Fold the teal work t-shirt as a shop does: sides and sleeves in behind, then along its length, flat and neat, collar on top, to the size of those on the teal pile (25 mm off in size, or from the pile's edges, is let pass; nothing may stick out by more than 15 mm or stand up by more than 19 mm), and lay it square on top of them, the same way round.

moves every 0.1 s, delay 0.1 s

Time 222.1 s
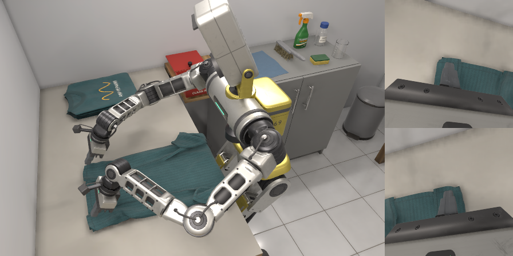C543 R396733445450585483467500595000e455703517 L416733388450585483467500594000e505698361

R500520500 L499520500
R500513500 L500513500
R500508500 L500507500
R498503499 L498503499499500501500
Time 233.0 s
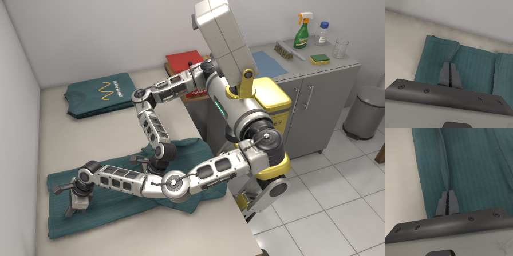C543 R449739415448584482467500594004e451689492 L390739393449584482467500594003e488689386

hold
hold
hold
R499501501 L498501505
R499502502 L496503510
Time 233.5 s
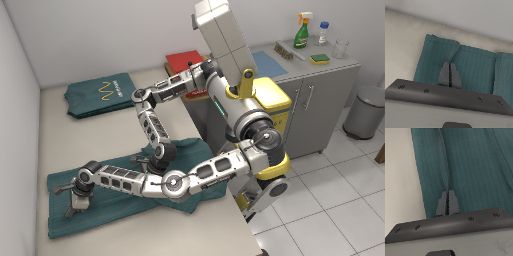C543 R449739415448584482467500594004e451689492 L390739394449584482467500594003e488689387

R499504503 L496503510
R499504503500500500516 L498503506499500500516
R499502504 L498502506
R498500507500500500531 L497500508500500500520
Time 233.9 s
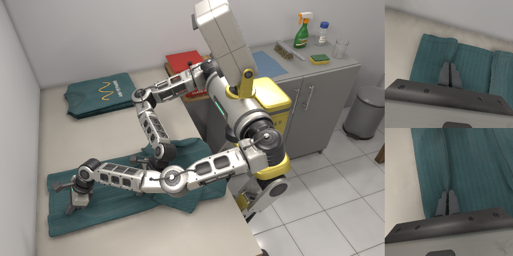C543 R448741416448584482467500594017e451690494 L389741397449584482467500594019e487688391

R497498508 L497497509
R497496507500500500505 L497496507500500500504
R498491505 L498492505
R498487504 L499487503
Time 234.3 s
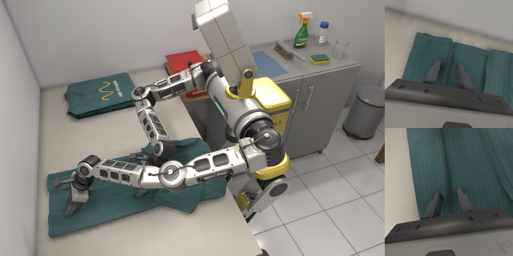C543 R447739419448584482467500594040e450689497 L387739401449584482467500594039e486686395

R499488503 L500488502
R498491504 L502491501
R496490508 L505489499
R495486514 L509485498
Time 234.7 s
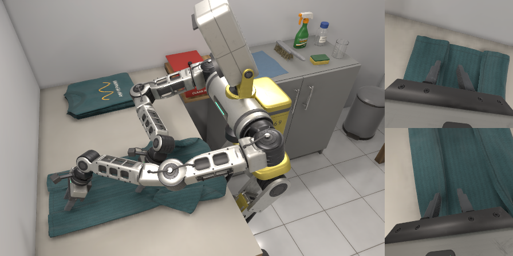C543 R447734421448584482467500594040e449686499 L388734402449584482467500594039e486685392

R491483521e494486522 L516481497
R486481526 L524480496
R481481531 L531480495
R477482534 L537481496500500500503
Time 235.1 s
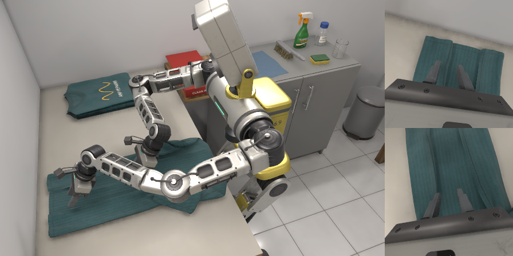C543 R442727431448584482467500594040e447680512 L396726400448584482467500594039e491686377

R472483534 L540484498
R468485532501501500503 L541487500
R464488529 L542489504
R461490525500500500500 L542491508e515508483
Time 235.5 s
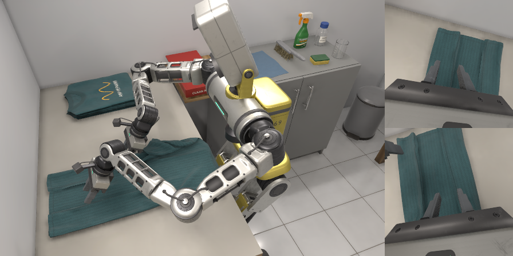C543 R429720446448584482467500594043e449676529 L414718399448583482467500594042e499687364

R457491519 L541494512e511508489
R454494512 L539497517e507504493
R453497504 L535500524e502505500
R453499497 L531502530e496500505
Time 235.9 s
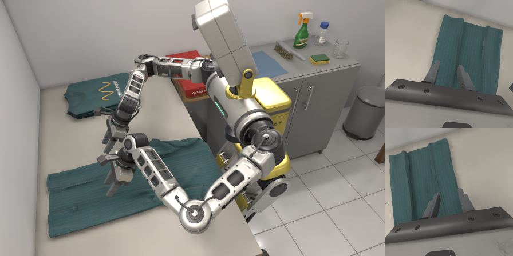C543 R410716453449584482467500594043e450674534 L432716405448583482467500594042e502690360

R455501488 L524505536e488488510
R457503481 L517507539e482483517
R461506474 L509508542501500499500e479484524
R466508469 L504509541e480491529
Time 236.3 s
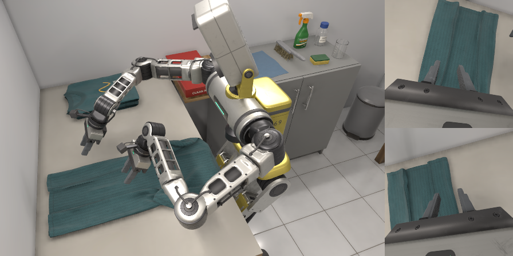C543 R390717448449584482467500594043e447674521 L441718422448583482467500594042e495684367

R475509467 L499508537
R483509467 L496508533
R490509471 L494507527e488496525
R495508476 L494505521e490489519
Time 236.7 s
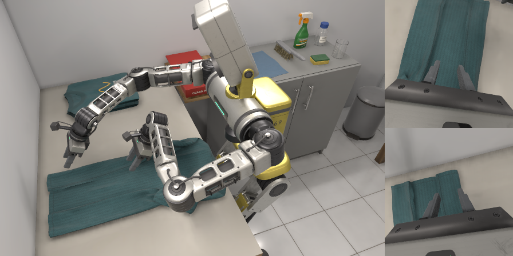C543 R379721434449584482467500594043e447676503 L441722437449584482467500594042e489683380

R498505483 L496502514e494492512
R500503490 L498501508
L499501503
R500501499
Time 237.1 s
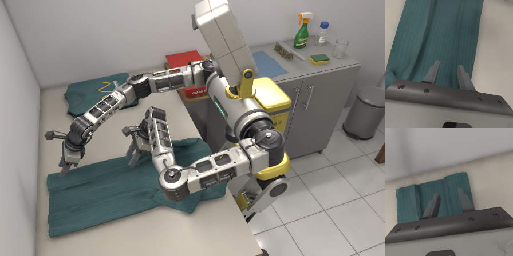C543 R378723428448584482467500594043e447676497 L439723443449584482467500594042e487681383

R500500499
hold
L500500500
R500503499 L499502502
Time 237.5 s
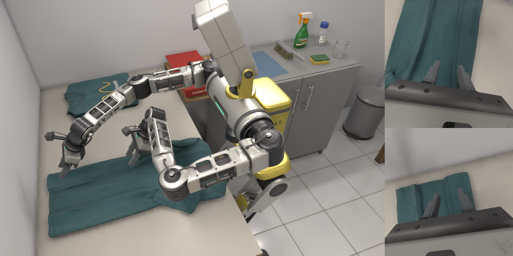C543 R378723428448584482467500594043e448676497 L439723443448584482467500594042e487681383

R501507498 L497505505
R501513497 L495511510
R501519497 L493517513
R501524497 L493523513
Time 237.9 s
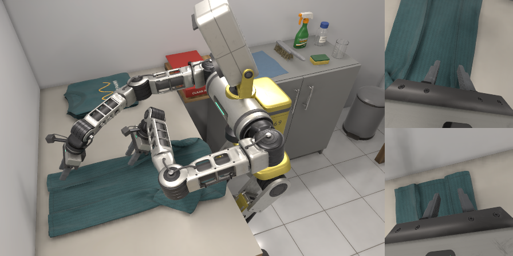C543 R378727427448584482467500594043e448679496 L438726446449584482467500594042e487683387

R501526498 L494527510
R501526499 L497527507
R500522500 L499523503
R500515500 L500517501
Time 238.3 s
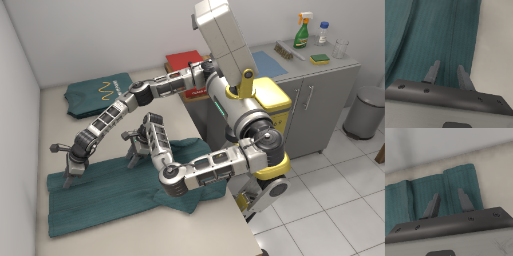C543 R379738426448584482467500594043e450684494 L435738450449584482467500594042e487689391

R500509500500500500490 L500510500500500500490
R499504501 L499504501
R499501503500500500488 L499501503500500500490
R499500504 L499501504
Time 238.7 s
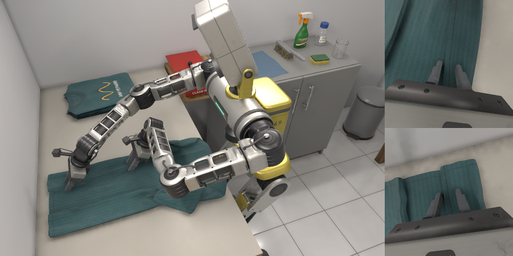C543 R378742427448584482467500594023e450685494 L435742450449584482467500594022e487690392

R498500505500500500490 L498500505500500500490
R498500506 L498500505
R498500506500500500494 L498500505500500500494
R498501506500500499494 L498500506500500500494
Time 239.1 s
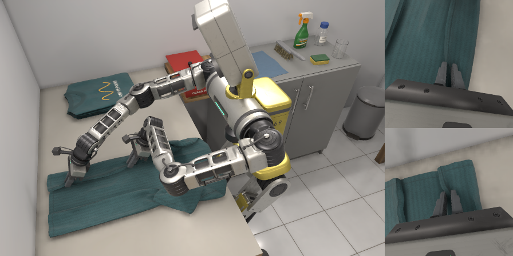C543 R378741429448584482467500594003e449685496 L434742452449584482467500594004e487690395

R498501505500500499495 L498501506
R498500504 L498501504
hold
R499500501
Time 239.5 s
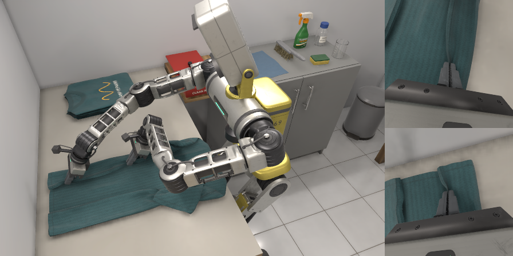C543 R377742431449584482467500594002e449685497 L434742454449584482467500594004e487690397

hold
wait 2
R500499499 L500498500
R501497498 L501496498
R502493495 L502494495
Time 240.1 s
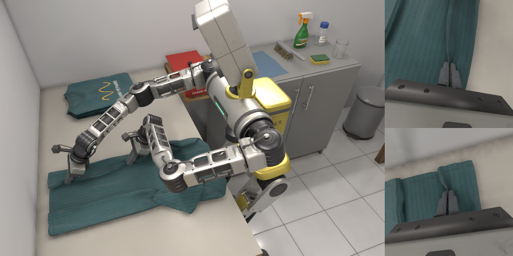C543 R377741431449584482467500594002e449685497 L434741454449584482467500594004e486690396

R503491491 L503492491500500500495
R505491486 L504491486
R506493483 L506493482
R507497481 L507497481
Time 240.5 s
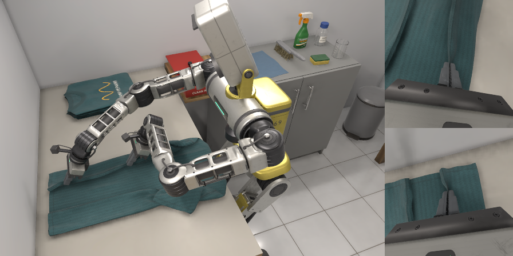C543 R379737425449584482467500594002e450683493 L436737448448584482467500594003e487688390

R506500481 L507500481
R505503484 L506503483
R505505487 L505505487
R503505492 L503505492
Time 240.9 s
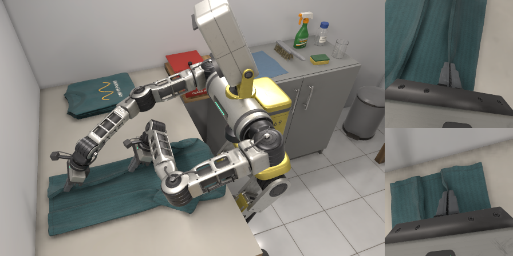C543 R382738418449584482467500594002e452683486 L439738441448584482467500594003e489689382

R501504496 L501504496
hold
R501501499 L500501499
hold
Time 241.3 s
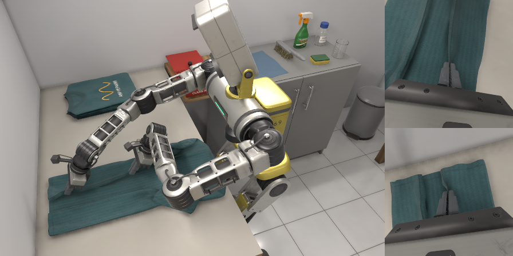C543 R382739417449584482467500594002e452684484 L439739440449584482467500594003e490689381

hold
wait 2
R501503497 L501503498
R502505493500500500518 L502505495500500500517
R503503491 L503503492
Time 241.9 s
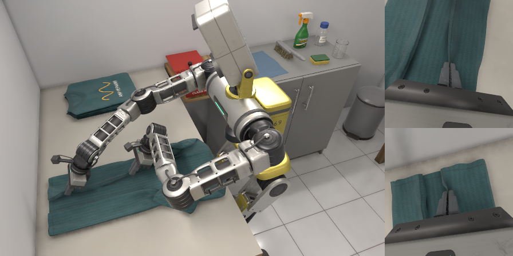C543 R382740416449584482467500594005e453684482 L439740439449584482467500594003e491690380

R503500492500500501516 L503500491500500500533
R503498492 L503498492
R503496493500500500504 L502496493500500500537
R502491494 L502491495
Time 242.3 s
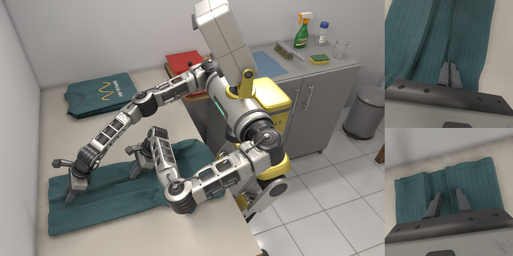C543 R384740412448584482467500594039e455684479 L440740436449584482467500594033e492689377

R501487497 L501487496
R500487500 L501489498
R499490503 L501492499
R500487507 L502491498
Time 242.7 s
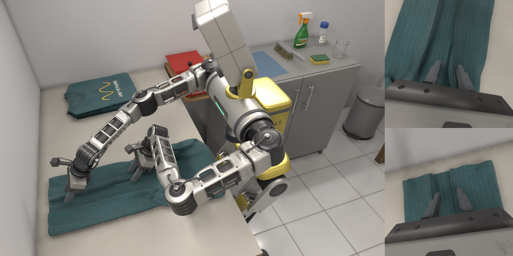C543 R384735411448584482467500594039e454681480 L441736434449584482467500594040e492687375

R501481512500500499500 L504487496
R504476520501500498500 L507482494500500499500
R508475526501500497503 L509479491501500497503
R513474533502500495500 L512477487501500496500
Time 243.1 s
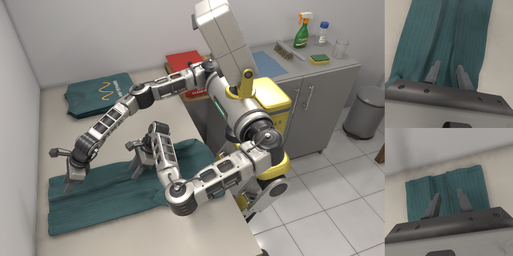C543 R385726418450585483467500594039e449677492 L443729432449584482467500594040e493684372

R518475539502500494505 L515477483501500496500
R523478541502500493500 L517478481502500495500
R527482541503500493500 L519480480502500494500e512486478
R530484540503500492500 L520483479502500494500e513488480
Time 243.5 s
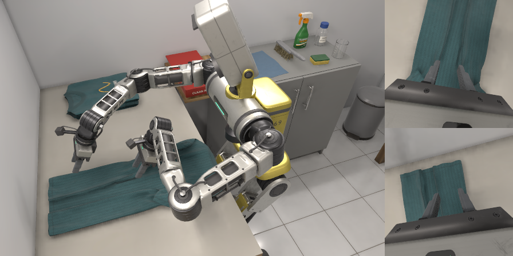C543 R394716435457589485467500594044e446672511 L450719424456588485467500595043e497678363

R532487540503500491503 L521485479502500493504e515491479
R535490539503500491500 L523487479503500492500e517485479
R537492537503500491500 L524488479503499492500e519481478
R539493535504500491500 L525490480503499492500e519488481
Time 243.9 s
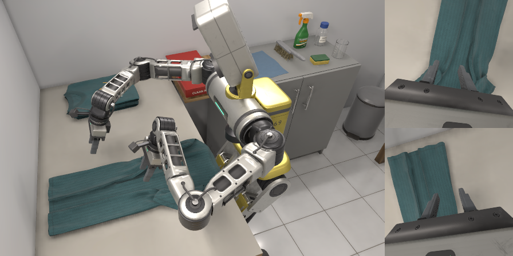C543 R409710452468594488467500594047e448670528 L460712415465593488467500594047e505672353

R541495533504500491500 L526492480503500491500
R542497532503500491500 L527493481503500490500
R544498530503500490503 L529495482503500490503e523488482
R545500528504500490500 L529497483503500490500e524488482
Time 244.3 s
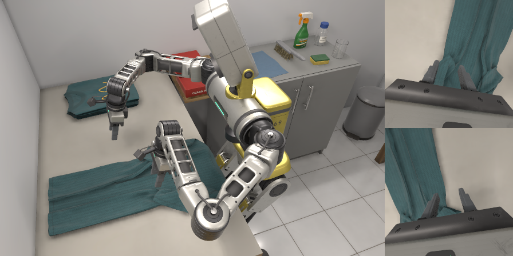C543 R427708466480598493467500594047e452670541 L472709406478597493467500594047e515669345

R545501525504500490500 L529499484503500490500e523496485
R543502521503501491500 L528501487503500491500e521501488
R538503518503501492500 L525501490503500492500e518502490
R532503514503500493500 L520502493502500493500e513501493
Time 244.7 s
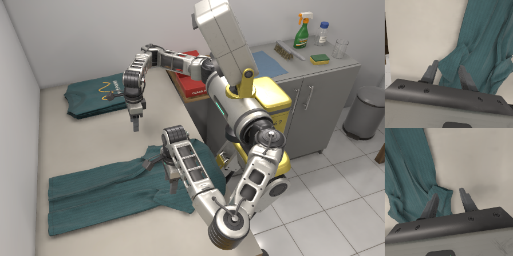C543 R446708477493600498467500595050e456670549 L484708400492600497467500594050e524668339

R525502509502500495500 L515502494502500494500
R517501505501500496500 L511501496501500496500
R510501503 L507501498
R504501502 L502501500500500499500
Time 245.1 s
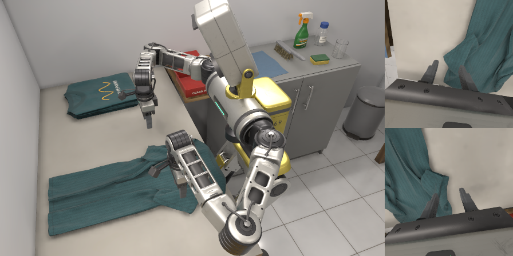C543 R456709480499600500467500594050e458670551 L491709397499600500467500594050e528669337

hold
hold
hold
R500504499 L502503500
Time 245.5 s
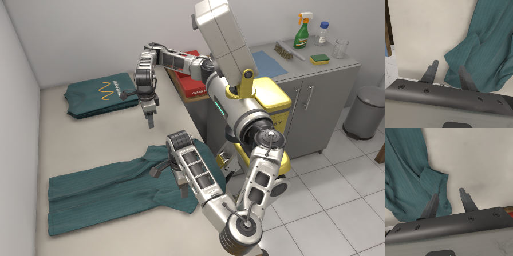C543 R456709481500600500467500594050e458670551 L491709397500600500467500594050e528669337

R500509499500500500497 L504508500
R500517498e501502502 L506516500
R500524498e501507500 L508524501500500500497
R501533498e501513500 L509533501
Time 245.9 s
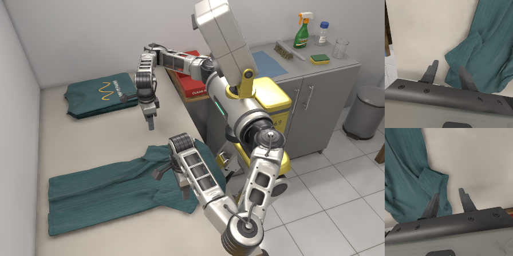C543 R456715480500600500467500594047e458672551 L493714398500600500467500594050e530672337

R501539498 L509539500
R500541498 L507541500
R500540499 L504541501
R500535500 L502536500e505513501
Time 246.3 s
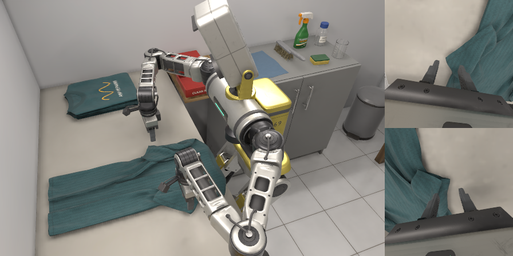C543 R457732479500600500467500594047e459680551 L496732398500600500467500594047e534681336

R500528500 L501529500
R500519500 L500519500
R500512500500500500488 L500511500500500500488
R501505498 L499505501
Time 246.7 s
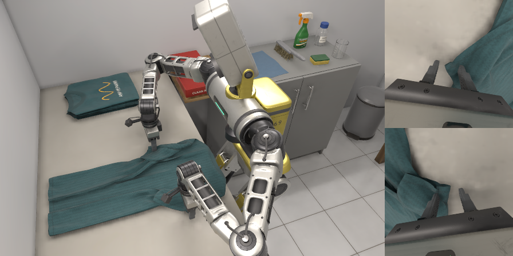C543 R457743479500600500467500594044e459683551 L496743398500600500467500594045e535684337

R501502498500500500488 L499502503500500500489
R501503496 L498501505
R502502495501500500490 L498500506500500500490
R502502494 L498500506
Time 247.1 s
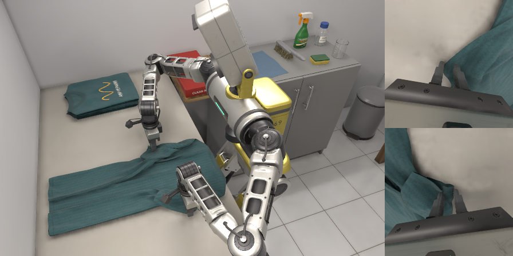C543 R457743477500600499467501594014e458683549 L496744399500600500467500594014e532685337

R502502495500500500493 L498501506500500500493
R502502495500500499493 L497501506500500500493
R503502495 L498500506500500500495
R502502495 L498500504
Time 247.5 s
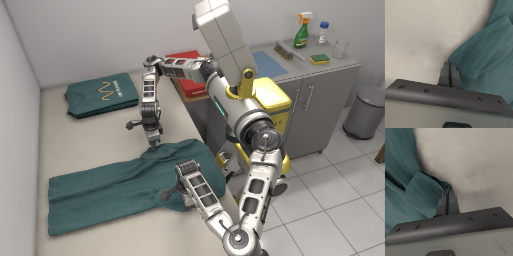C543 R458743475500600500467500594004e457684547 L495744402500600500467500594003e530686339

L499501502
hold
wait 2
R501499500 L500499500
R501494501 L500497500
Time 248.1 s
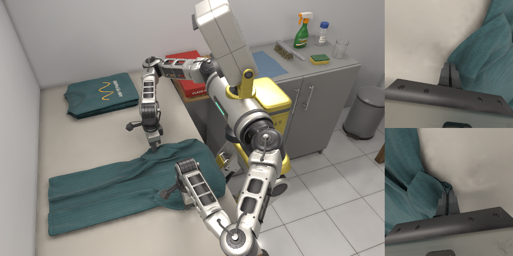C543 R458743474500600500467500594004e457684546 L495743403500600500467500594003e529686339

R502486502 L500493499
R503477502 L501489497501500500500
R504468502 L502486496
R506462502499500500500 L502484494502500501500
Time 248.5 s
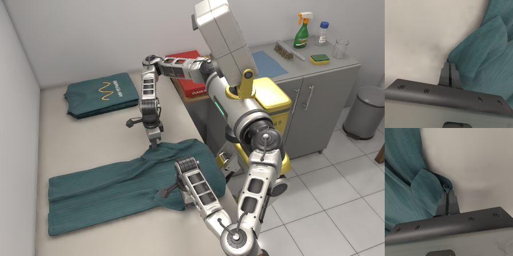C543 R459735475500600500467500594004e457680547 L495740402500600501467499594003e530684338

R509459500498500500500 L503483492503500501500
R513458498498500499500 L505482490504500501500
R516459495497500498500 L505483489505500501500
R518461491496500498500 L505485488505500502500
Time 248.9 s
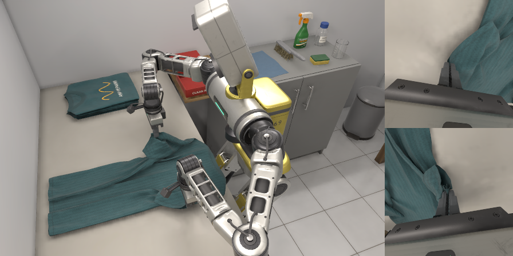C543 R464717474501600496467504594004e455673547 L497732398498600506467494594003e539679334

R521466484495500498500e491481485 L505486487506500502500
R524472478495500498500 L506486486506500502500
R524480472494500497500 L506487485506499502500
R523489470494500497500 L505489486506499502500
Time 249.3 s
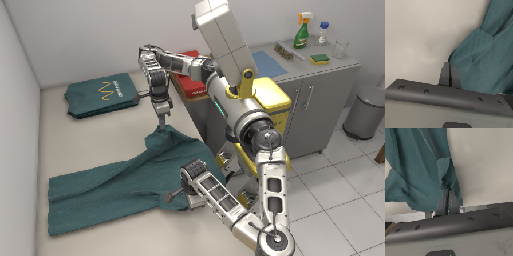C543 R474703467503599489467512594004e451666538 L499726392495599515468484593003e554675332

R519496473495500498500 L504491488506500502500
R513500477495500498500 L504494490505500502500
R508502484 L503496493504500502500
R505502490498500499500 L502498496
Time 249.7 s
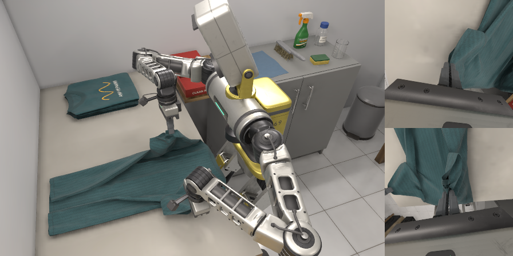C543 R481701455506598482468520593004e448666528 L501722387491597523468476592003e564672332

L501499499501500500500
R500501499 L500500500
hold
hold
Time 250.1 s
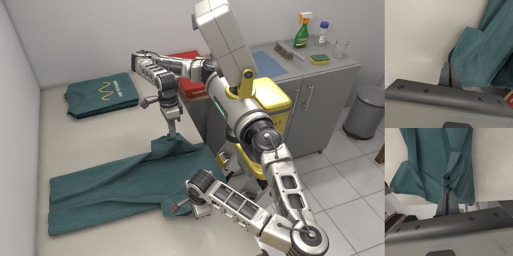C543 R482702454507598480468521592004e448667527 L501722386491597524468474591003e565672332

hold
hold
hold
hold
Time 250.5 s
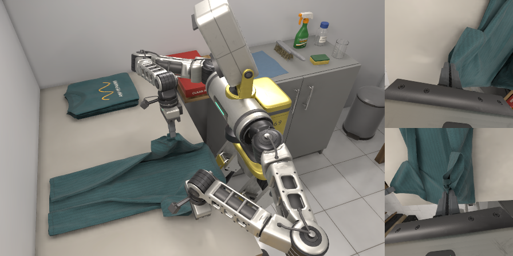C543 R482702454507598480468521592004e448667527 L501722386491597524468474591003e565672332

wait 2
R501502497
R503505493499500500500
R505510486
R507515481499500499500
R508522477498500499500
